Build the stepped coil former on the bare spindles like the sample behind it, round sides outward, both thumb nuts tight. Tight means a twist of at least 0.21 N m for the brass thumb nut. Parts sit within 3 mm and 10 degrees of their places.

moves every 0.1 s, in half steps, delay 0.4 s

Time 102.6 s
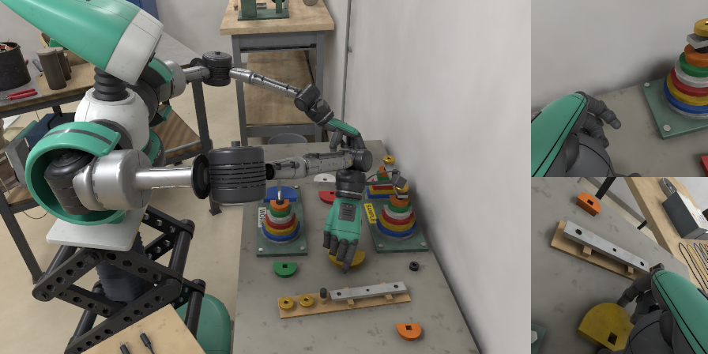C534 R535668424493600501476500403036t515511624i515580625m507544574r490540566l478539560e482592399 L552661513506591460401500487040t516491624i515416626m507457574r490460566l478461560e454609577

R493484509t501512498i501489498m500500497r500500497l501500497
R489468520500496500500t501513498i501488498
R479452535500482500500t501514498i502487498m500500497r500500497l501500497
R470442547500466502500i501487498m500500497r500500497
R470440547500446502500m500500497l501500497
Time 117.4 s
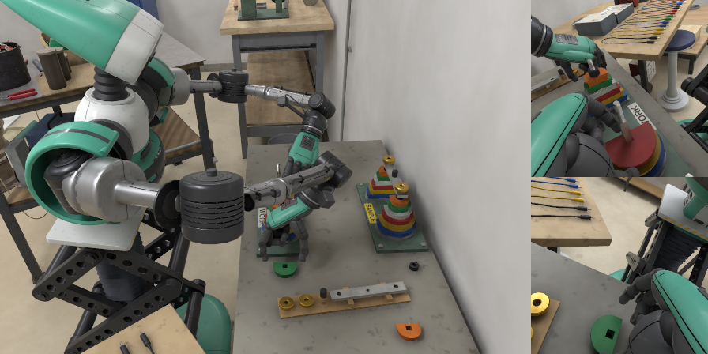C534 R500660419498597474400500507043t515507624i515587625m507544574r490540566l478539560e474590375 L504654483459591497512509599031t514484624i515422626m507456563r490459556l478459551e467618561

L576542566509502489500m499500502r500500502l500500502
L553540547507502491500m500500502
L530530528r500500502l500500502
L514516512r500500502
L505506503502500498500r500500502
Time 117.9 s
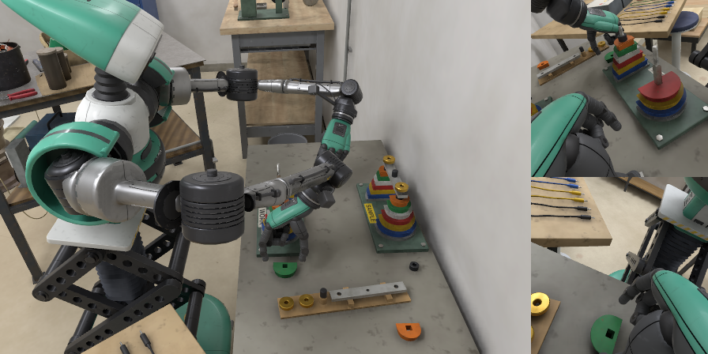C534 R500660419498597474400500507043t515507624i515587625m507544574r490540566l478539560e474590375 L527654498464593501514504599035t515488624i515419626m507457572r490460562l478460556e475613551

Lr500500502l501500501
hold
L498500500l500501501
L496512503
L495524505500502500500
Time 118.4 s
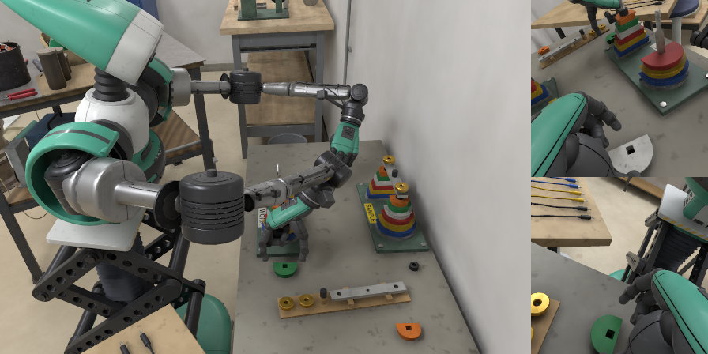C534 R500660419498597474400500507043t515507624i515587625m507544574r490540566l478539560e474590375 L535661505468594505515500599035t515488624i515419626m507457574r490460565l478460559e478612545

L496532503
L498530500t500497500i500503499
L498524500t500495500i500505499
L498518500t500495500i500505500
L500510500t500496500i500505500
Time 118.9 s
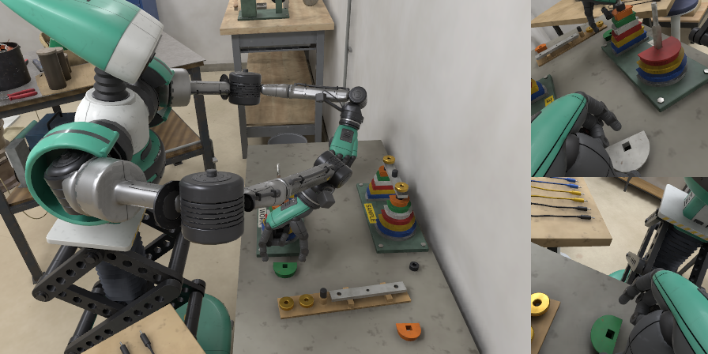C534 R500660419498597474400500507043t515507624i515587625m507544574r490540566l478539560e474590375 L535664506468595505516500599035t515488624i515419626m507457574r490460566l478461560e478614546

Lt500496500i500504500
Li501505500
Lt500496500
Lt500498500i501502500
L498496500t500493499i500506499m500500498r500500498l501499498
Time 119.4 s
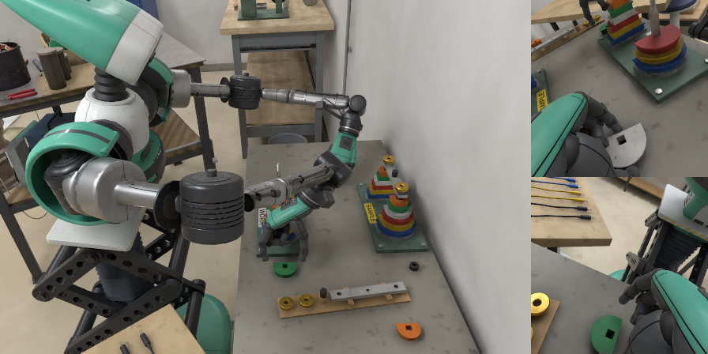C534 R500660419498597474400500507043t515507624i515587625m507544574r490540566l478539560e474590375 L534669506468594505516500599027t515483624i515425625m507457574r490460566l478461560e477616544

L491480495t501488498i501511498m500500497r500500497
L483458490t501487498i501512498m500500497l501499497
L469428480500496500500t501487498i502513498m500500497r500500497e484478547
L456404472500494500500i501513497m500500497r500500497l500500498e479470555
L442392464500492500500m500500497l500500498e475470556
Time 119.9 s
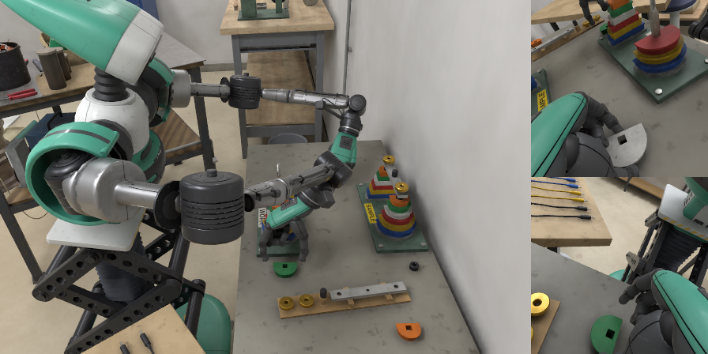C534 R500660419498597474400500507043t515507624i515587625m507544574r490540566l478539560e474590375 L534668506468594505516500599024t515481624i515427625m507457573r490460565l479461559e477616545

L434394459500490502500t501488498m500500497r500500497l500500498e477474550
L424402450500488502500m500500497l500499498
L416416445500488502500m500500497r500500497l500499498
L411440444498490502500
L418464445498490502500m500499497r499499498l500499498
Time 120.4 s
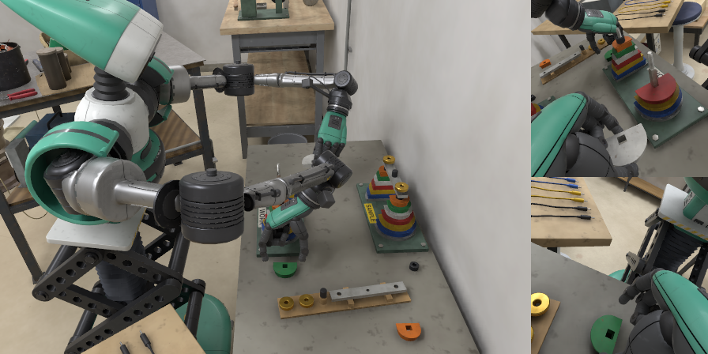C534 R500660419498597474400500507043t515507624i515587625m507544574r490540566l478539560e474590375 L524647499468595504512500599021t516479624i515429625m507457568r491460561l479460555e473611556

L438490458
L462504475500496502500e489500512
L482508488m500499499r500499499l500500499e495498507
L495502495498498500500
hold
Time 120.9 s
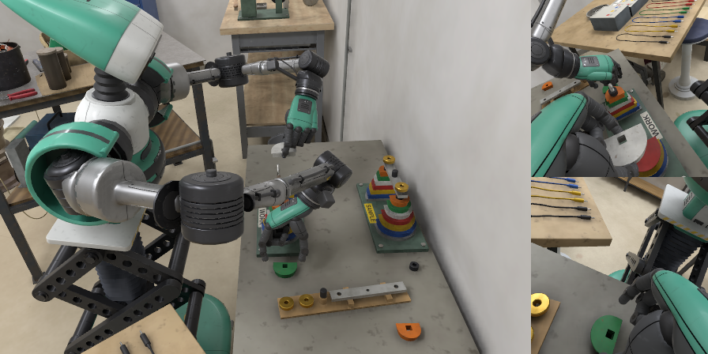C534 R500660419498597474400500507043t515507624i515587625m507544574r490540566l478539560e474590375 L504631485468595501502499600022t516479624i515429625m507456564r490459558l478459552e467607565

Lr500499499
R500500500 L500500500498500500500
R500512500 L506502499488502504500
R500524500 L512508498481506507500
R502530500e505508507 L510518501485504506500
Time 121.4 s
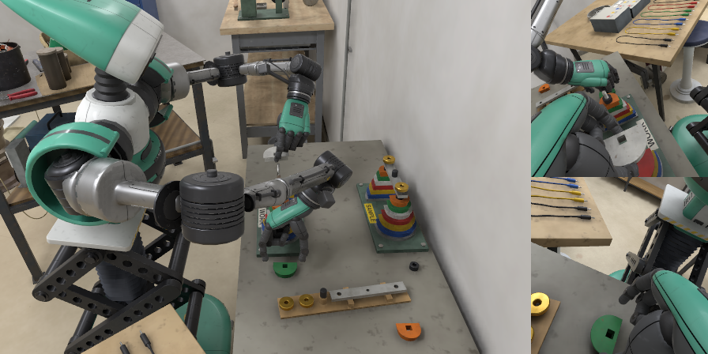C534 R500660419498597474400500507043t515507624i515587625m507544574r490540566l478539560e474590375 L500632482468595500501500600022t516479624i515429625m507455563r490458557l478458551e466607567

R502530500500498500500t500503500i500498500 L504526499494502503500
R500522500t500505500i500495500 L500540500
R498516500t500505500 L498550500
R500508500t500505500i500495500 L500558500
Rt500504500i500495500 L500558500
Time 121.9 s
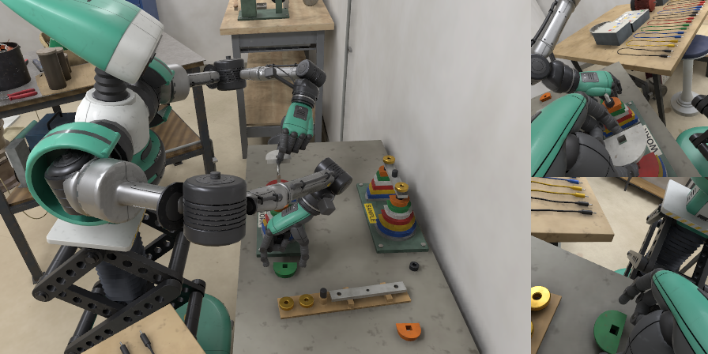C534 R500665419498597474400500507043t515507624i515587625m507544574r490540566l478539560e475592376 L502635482464593492503510599022t516479624i515429625m507455563r490458556l478458551e466610567

Rt500504500i500495500 L500556500e494514501
R498500500t500503500i500495500 L500548500t500491498i502509498r500499500
Rt500501500i500498500 L500526500t500497500i501503500r500499500
R500496500t501506500i501494500m500500499r500500499l501500499 L500508500t500501500i500499500r500501500
R500480500t501511499i501490499m500500497r500500497l501500497 Li499499500r500501500
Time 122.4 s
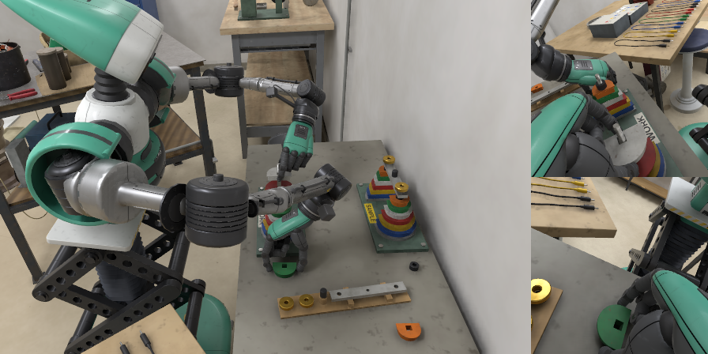C534 R500668419498597474400500506033t515513624i515580625m507544574r490540566l478539560e476593376 L502648482464593492503510599022t516479624i515429625m507455563r490458556l478458551e464615567

R500458502500504500500t501513498i501488498 L500500500t499502500i499499500
R501432504500518500500t500515498i501486498m500500497r500500497 L500492502t499503500i500498500
R501414508500534500500m500500497r500500497l501500497e486462484 L504484501t499507500i500494500m500501502r500500501l500501501
R502410512500554500500i501487498m500500497 L512474502t499508500i500493500m500501506r500502503l500501504
R504416516500570500500m500500497r500500497 L521470505t499500500i500499500m500502507r500501506l500501503
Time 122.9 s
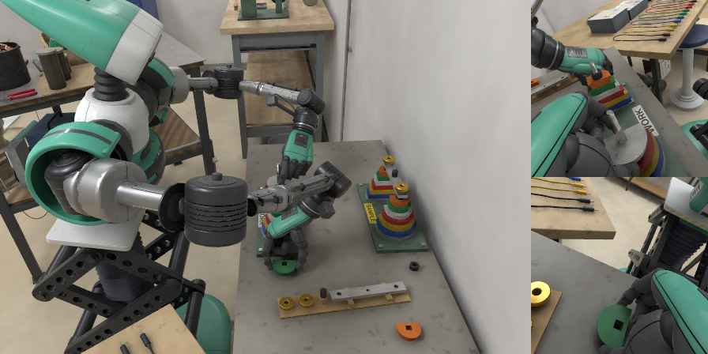C534 R500665419498597474400500506030t515515624i515576626m507544572r490540564l479539558e475593376 L502653482464593492503509599024t517480624i515426625m507455563r490458556l478458551e464617567

R505428520502578500500t501513498m500500497r500500497l500500498e473478465 L530472512m500501507l501501506
R504436526502578500500e471478466 L533476520500498498500i501503500m500500506r500500503l501501504
R501442536500578500500m500500497r500501497l500500498e471480468 L532484530501492494500r500500502l501501504
R500448546500580500500e471482468 L532490540502488488500i500501500r500500502
R501458552500580500500e468480470 L533500550504484485500
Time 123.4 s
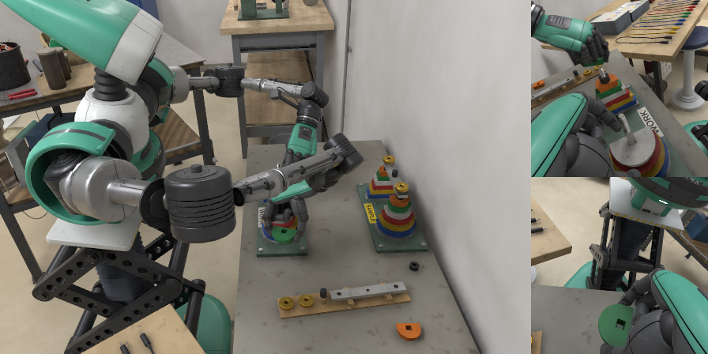C534 R500646421490597476409500541027t515517624i515575625m507544568r491540561l480539555e471585371 L504649482464593492503510599033t515487624i514420625m507456568r490460559l478460554e465615566

R502462556502580500500m500501498r499501499l500501499e468480472 L534506556505480481500r500500502l500500501
R500468559502580500500e464480471 L535516560507476481500r500500502
R500474561502580500500e464478475 L534526558507476481500m500500501
R501476563502578500500r500502499l500501499e465468483 L534528556509476481500
R499480565502578498500e469460492 L529534552509478481500
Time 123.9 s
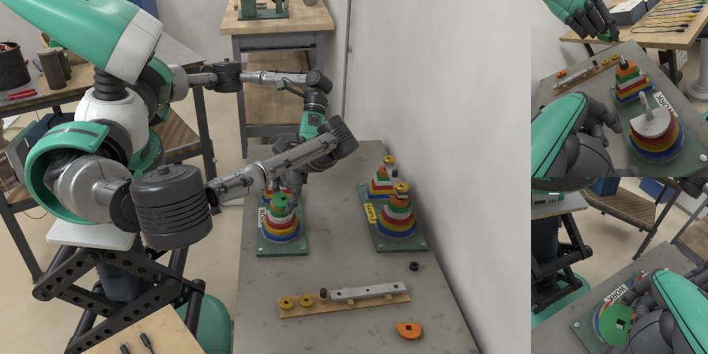C534 R500630433476597490465501593027t515517624i515575625m507544564r491541557l479539552e463580362 L514645493473596491494508600028t515483624i515424625m507456574r490459564l479461559e463613568

R497484565500580498500e470446504 L524534545508480483500
R497484567500580498500e473424524 L521530537508482487500
R497490569500578498500e471396554 L516524528507486489500
R497496569502576498500e462370592 L513518520505490491500
R498504557500566498500 L508514515503492495500
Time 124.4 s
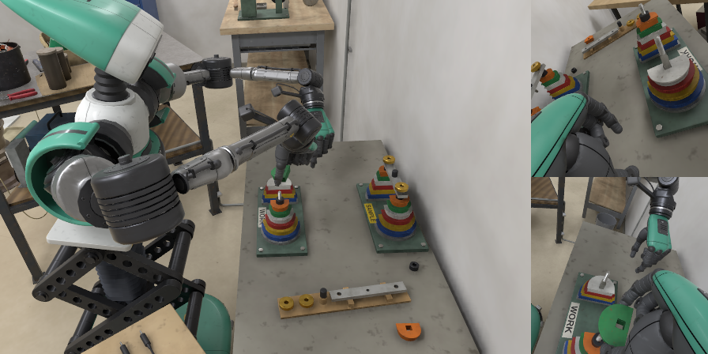C534 R500624450475596509535500594027t515517624i515575625m507545563r490543556l478541551e455572358 L523653508491600495475503597028t515483624i515424625m507456574r490460566l479461560e455612577

R498506545500554498500 L503506510
R497508535500546498500e456420619 L501504504502498498500
R497512535500546500500e475452596 L502502502502498498500
R497520535500550500500e493474584
R499526536500552500500e503486580
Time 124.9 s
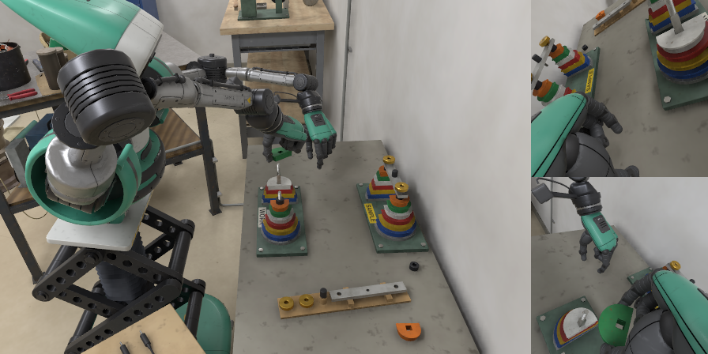C534 R500623468485597522584501554027t515517624i515575625m507545563r490543556l478541551e446546374 L527658514499600499465500594028t515483624i515424625m507456574r490460566l479461560e450612580

R498526531502546500500e511496565 L500500500
R497524523502538500500e518506544
R500514512502524500500e515506524
Re507504509
R500500500500502500500
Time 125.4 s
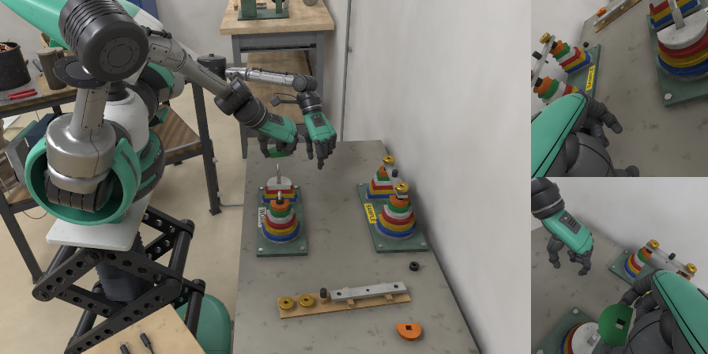C534 R500628477496597525599500513027t515517624i515575625m507545563r490543556l478541551e441533399 L528659514500600500464500593028t515483624i515424625m507456574r490460566l479461560e450612580

hold
hold
R496506499510502499500e508504487
R494516499522504495500e522514473
R494524499520504495500e531520474
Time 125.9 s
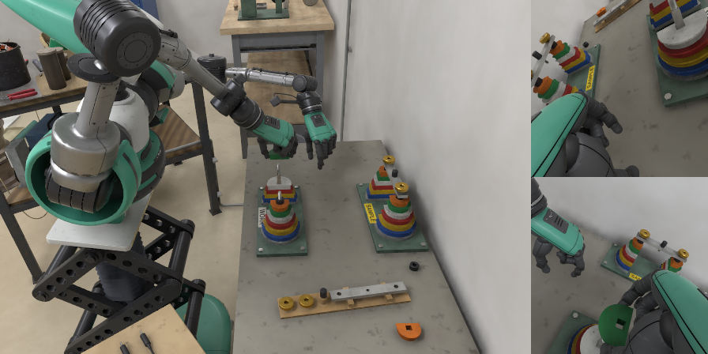C534 R500631479500597526600500499027t515517624i515575625m507545563r490543556l478541551e443534406 L528659514500600500464500593028t515483624i515424625m507456574r490460566l479461560e450612580

R496528499e534524483
R498536500e541530488
R498544500e551538487
R498550500e557546486
R500548500e555550486
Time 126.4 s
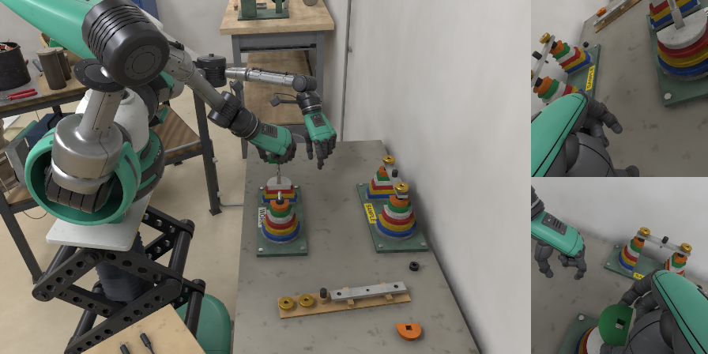C534 R499634479503593536600498497027t515517624i515575625m507545563r490543556l478541551e447536402 L527659514500600500464500593028t515483624i515424625m507456574r490460566l479461560e450612580

R500546500e550552485
R498542498t501511499i501489499l500501500e544550484
R498526498t501504500i501495500e530536484
R498508500t500499500i500501500l500499500e518524485
Rl500499500e511516490
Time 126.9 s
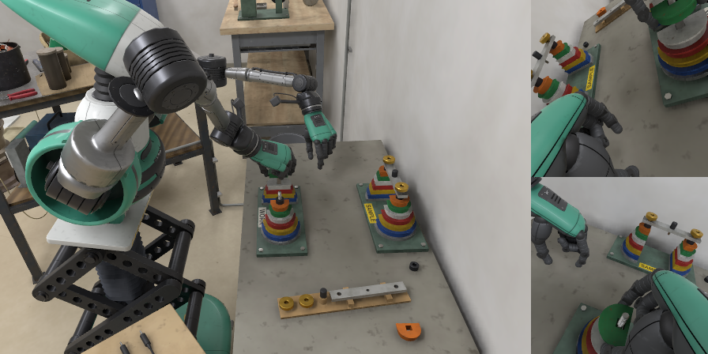C534 R499646479504593537600497497027t515518624i515575625m507545563r490543556l478541551e460546399 L528659514500600500464500593028t515483624i515424625m507456574r490460566l479461560e450612580

R500506500t499498500i499501500
R499490494t500497500i500502500e498502482
R500470486t500501500i500499500m500499508r500498507l501499506e485492468
R511444462500502502500t500504500i500496500m499499511r500497510l501498509e467486440
R521428434500506502500t500509499i501491499m500499508r500498507l501499506e455496407
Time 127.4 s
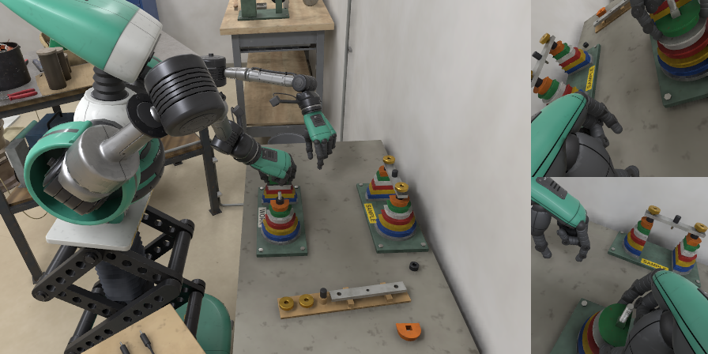C534 R499649479504593537600497497029t515516624i515577625m507545563r490543556l478541551e467555395 L527659514500600500464500593028t515483624i515424625m507456574r490460566l479461560e450612580

R538432408500518500500t500514498i501487498m500501500r499500500l501501500e457518391
R548450392498530500500t501500500i500502500m500500502r500500502l500500501e465542396
R557470385496542503500t500495501r500500502e473542419
R561486385496550503500m500500502r500500502e478534442
R543494419496538501500m500500501r500500501e489524467
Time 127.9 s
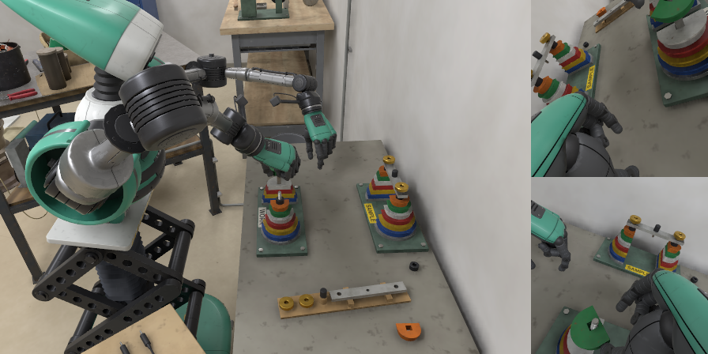C534 R502638470505593537600498493023t515520624i515572625m506543572r490540564l479539558e461554383 L527659515500600500464500593028t515483624i515424625m507456574r490460566l479461560e450612580

R517500463e498514488
hold
R500498502500500500500
hold
R500500500
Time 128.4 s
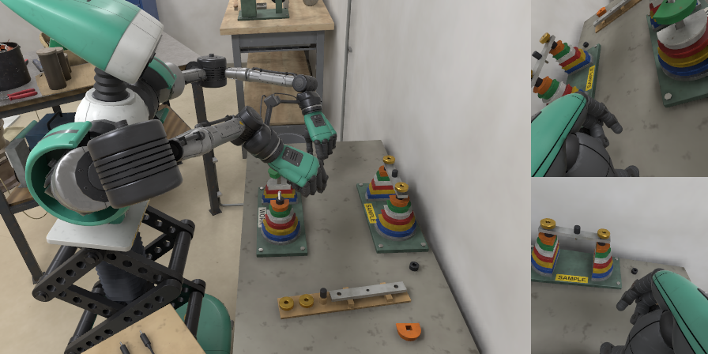C534 R515632444515594531592498461027t515517624i515576625m506544574r490540565l478539559e455563363 L528659514500600500464500593028t515483624i515424625m507456574r490460566l479461560e450612580

R501500496 L498498498t500502500i500498500
R508506483500502500500 L493492493
R519514465500504500500 L488484486500498500500t500502500i500498500
R534526439500516500500e496540470 L478476475499494504500
R547534415498528500500e498544470 L471470464497490508500
R555540402498542502500e505548477 L461464455494482513500
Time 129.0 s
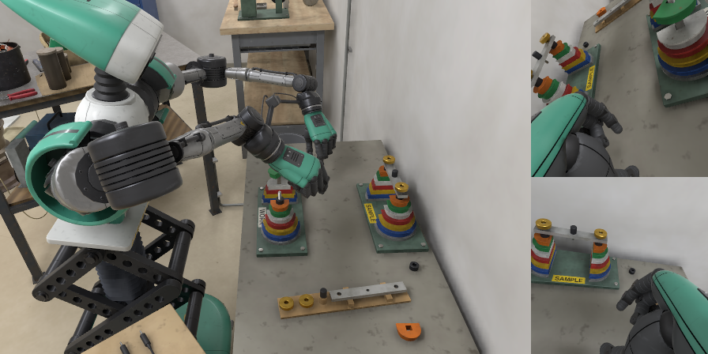C534 R516632444515594531592498461027t515517624i515576625m506543574r490540566l478539559e455563363 L527659514500600500464500593028t515483624i515423625m507456574r490460566l479461560e450612580

R558540397498554502500e513540490 L457456449492476515500
R558542395496558503500 L452454446490472517500
R560540395496560503500e523534505 L452450446489470520500
R560540395496560503500e528536510 L454446448487470520500
R560540393498560502500e528530514 L455446450486470518500
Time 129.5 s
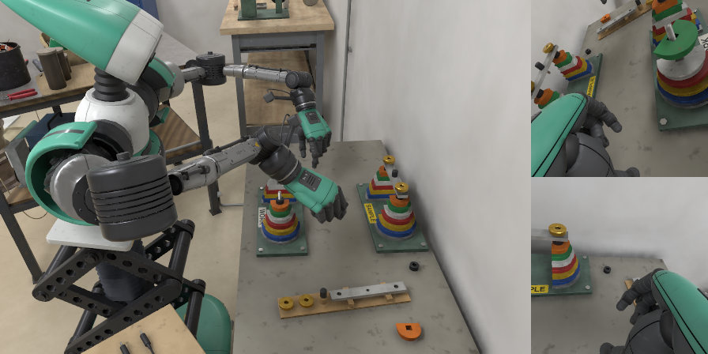C534 R524638430519594528586499448027t515517624i515576625m506543574r490540566l478539559e454572356 L522653508496600498459500591030t515485624i515422625m507456574r490460566l479461560e449610581

R562538392498558502500e534522526 L457452451486472516500
R560536397498558502500 L459462455488476514500
R554536410498552502500 L464482461489480512500
R546532425498544502500 L471496468491484507500
R533524447500530500500 L481506478493490505500
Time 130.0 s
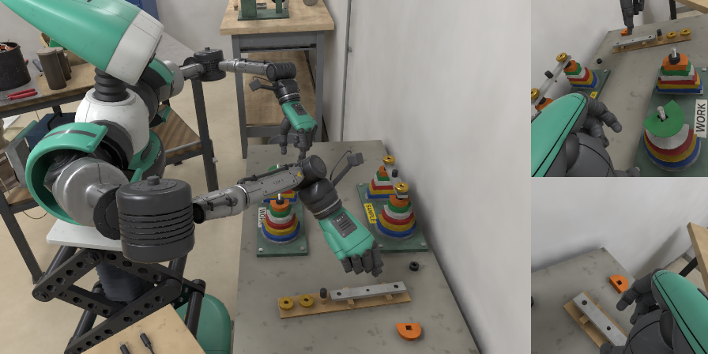C534 R540649402527595514548500412027t515517624i515576625m506543574r490540566l478539559e460582358 L510640493483597485437500577030t515485624i515422625m507456574r490460566l479461560e449607582

R520516467500520500500 L488508488494494503500
R508506485 L493506493498496502500
hold
hold
R500500500
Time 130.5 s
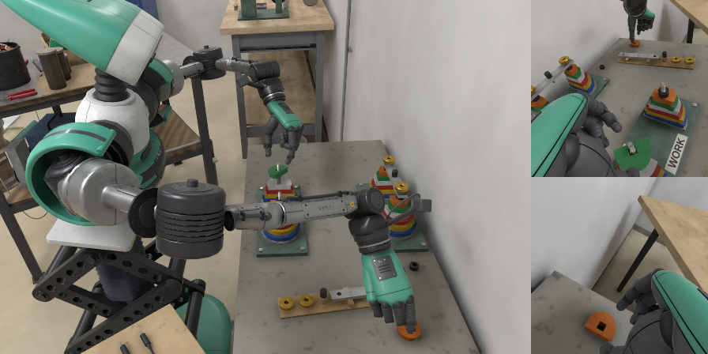C534 R555659377527596501503500400027t515517624i515576625m506543574r490540566l478539559e468588366 L501635482478593472423501563030t515485624i515422625m507456574r490460566l479461560e448606582

L498502500
L496510501503504492500
L496522501506506483500
L496528501508508483500
L496528501506506485500t500497500i500503500
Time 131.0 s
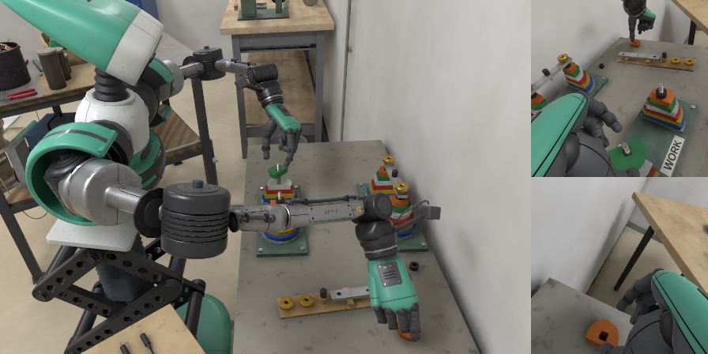C534 R556660375527596500499500400027t515517624i515576625m506543574r490540566l478539559e469589367 L500635481478593471422501562030t515485624i515422625m507456574r490460566l479461560e448606582

R500498500500502500500 L496524501t500495500i500505500
L498518500t500495500i500505500
L500510500t500496500i500505500
Lt500496500i500505500
Li500505500
